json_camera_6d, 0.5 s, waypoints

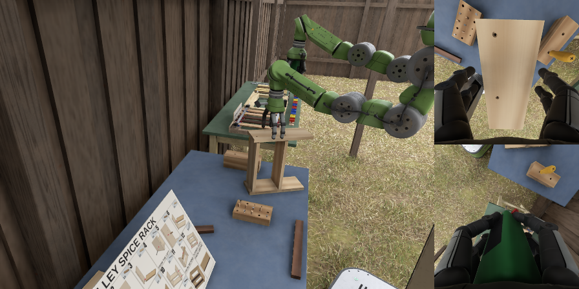R 387 -347 1508, -8 89 45, -98 0 -17, 18, tips 20 -16 145, 18 18 145, -18 18 145, -18 -18 145. L 240 -63 1274, -2 90 43, -19 -42 89, 109, tips 19 63 147, 18 -63 147, -18 -63 147, -18 63 147. Base. Camera 790, 3 -90 -43
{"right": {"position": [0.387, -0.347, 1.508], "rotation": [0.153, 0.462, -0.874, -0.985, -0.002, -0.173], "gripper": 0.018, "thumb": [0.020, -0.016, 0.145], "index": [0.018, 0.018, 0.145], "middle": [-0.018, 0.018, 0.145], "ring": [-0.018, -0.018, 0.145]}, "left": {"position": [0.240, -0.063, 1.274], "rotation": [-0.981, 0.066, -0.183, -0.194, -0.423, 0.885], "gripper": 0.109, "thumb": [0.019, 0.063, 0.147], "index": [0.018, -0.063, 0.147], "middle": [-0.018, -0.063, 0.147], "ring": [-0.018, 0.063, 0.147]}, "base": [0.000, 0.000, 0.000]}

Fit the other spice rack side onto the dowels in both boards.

{"right": {"position": [0.387, -0.348, 1.507], "rotation": [0.153, 0.462, -0.874, -0.985, -0.001, -0.173], "gripper": 0.003, "thumb": [0.018, 0.012, 0.130], "index": [0.017, -0.024, 0.117], "middle": [-0.019, -0.023, 0.120], "ring": [-0.019, 0.023, 0.120]}, "left": {"position": [0.240, -0.069, 1.271], "rotation": [-0.981, 0.068, -0.182, -0.194, -0.422, 0.886], "gripper": 0.106, "thumb": [0.019, 0.059, 0.146], "index": [0.018, -0.061, 0.147], "middle": [-0.018, -0.061, 0.147], "ring": [-0.018, 0.061, 0.147]}, "base": [0.000, 0.000, 0.000]}
